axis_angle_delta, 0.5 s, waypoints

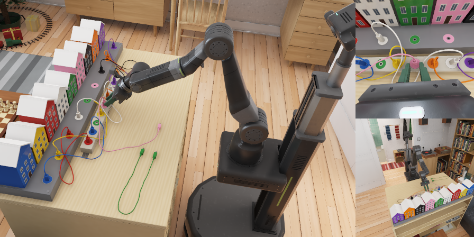R 696 -26 924, 64 5 -77, 8 -100 0, 24. Base. Camera 299 1066 1962, 6 -71 -70, -99 -15 7

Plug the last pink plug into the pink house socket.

position: -9.2 2.0 3.3; rotation: -0.14 0.40 0.91 28.1
base: 0.0 0.0 0.0
